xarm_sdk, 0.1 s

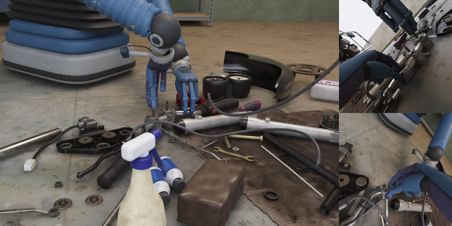R 744 -355 97, 3 -8 -100, -61 78 -8, 17, tips 14 21 144, 24 53 142, 7 52 142, -9 31 71. L 778 -217 34, 33 -30 -90, -66 60 -44, 19, tips 14 -24 145, 23 -58 142, 6 -58 143, -9 -35 58. Camera 1292 -1134 442, -50 79 -37, 84 54 3
right.set_servo_cartesian([744.2, -355.5, 97.5, -175.4, -1.4, -142.0])
right.set_gripper_position(121)
right.move_thumb(14.0, 21.2, 144.4)
right.move_index(23.9, 53.2, 142.0)
right.move_middle(6.5, 52.3, 142.0)
right.move_ring(-8.7, 31.3, 70.6)
left.set_servo_cartesian([778.1, -217.2, 33.7, -153.8, 0.0, -132.3])
left.set_gripper_position(136)
left.move_thumb(14.2, -24.5, 144.9)
left.move_index(23.4, -58.3, 142.3)
left.move_middle(5.8, -57.9, 142.8)
left.move_ring(-8.8, -35.3, 57.6)

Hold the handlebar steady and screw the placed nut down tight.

right.set_servo_cartesian([743.9, -355.8, 97.1, -174.7, -1.5, -164.3])
right.set_gripper_position(66)
right.move_thumb(15.1, 30.8, 144.4)
right.move_index(22.9, 51.6, 140.5)
right.move_middle(6.5, 50.0, 140.1)
right.move_ring(-8.7, 31.3, 68.1)
left.set_servo_cartesian([778.2, -217.3, 34.2, -153.9, 0.0, -132.3])
left.set_gripper_position(28)
left.move_thumb(15.9, -51.2, 142.8)
left.move_index(21.1, -45.0, 137.2)
left.move_middle(5.8, -45.8, 137.3)
left.move_ring(-8.8, -36.0, 58.1)
